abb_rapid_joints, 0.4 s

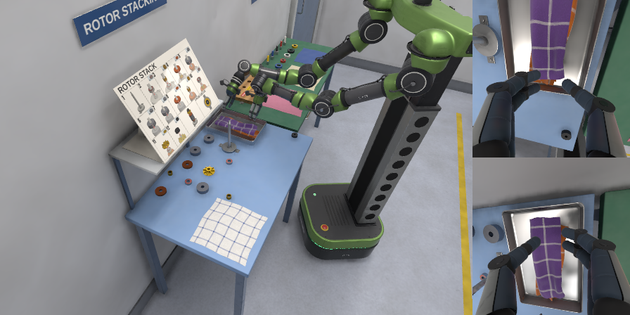R joints 13 36 62 46 -72 97, 762 -287 104, 30 3 -95, -47 -87 -18, 33, tips 0 -26 146, 12 24 147, -12 24 147. L joints -36 45 50 29 -87 94, 607 -190 104, 19 10 -98, -49 -85 -19, 33, tips 0 26 146, 12 -25 147, -12 -25 147. Torso joints 638. Base. Camera 815 1207 1153, -6 -71 -70, -100 6 2
T_ROB_R: MoveAbsJ [13.0,35.6,62.2,46.1,-72.5,97.0], vmax, fine, tool0;
T_ROB_R: g_MoveTo 32.8;
T_ROB_R: Set_thumb [0.0,-25.5,145.9];
T_ROB_R: Set_index [11.5,24.4,146.8];
T_ROB_R: Set_middle [-11.5,24.4,146.8];
T_ROB_L: MoveAbsJ [-35.8,45.1,50.3,28.7,-86.9,93.6], vmax, fine, tool0;
T_ROB_L: g_MoveTo 33.2;
T_ROB_L: Set_thumb [0.0,25.7,145.6];
T_ROB_L: Set_index [11.5,-24.7,146.8];
T_ROB_L: Set_middle [-11.5,-24.5,146.5];
Set_torso [638.3];
Set_base [0.0,0.0,0.0];

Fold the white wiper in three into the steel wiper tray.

T_ROB_R: MoveAbsJ [12.7,35.6,64.0,44.8,-73.8,98.8], vmax, fine, tool0;
T_ROB_R: g_MoveTo 33.1;
T_ROB_R: Set_index [11.5,24.5,146.8];
T_ROB_L: MoveAbsJ [-35.4,44.9,52.2,29.5,-88.7,94.2], vmax, fine, tool0;
T_ROB_L: g_MoveTo 33.5;
T_ROB_L: Set_thumb [0.0,25.8,145.5];
T_ROB_L: Set_index [11.5,-25.0,146.8];
T_ROB_L: Set_middle [-11.5,-23.9,146.5];
Set_base [0.0,-0.1,0.0];
